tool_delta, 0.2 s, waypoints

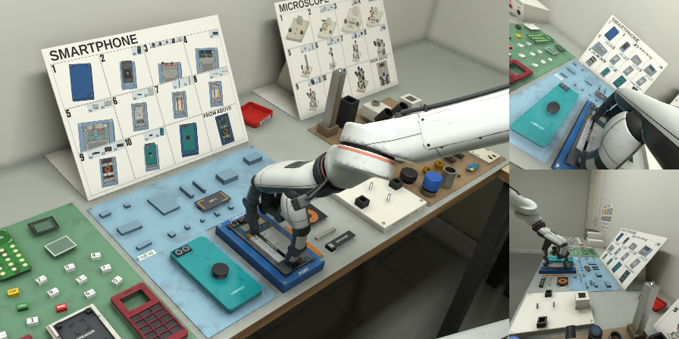R 109 694 791, 0 100 1, -66 0 75, 49, tips 21 17 177, 22 114 178, 9 61 97, -14 57 86, -30 57 78. Base. Camera 740, 6 57 82, 99 -11 0

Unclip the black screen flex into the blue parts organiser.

R500500498500500500485t501513499i501487499m500500497r500501497l500501498 B500500500
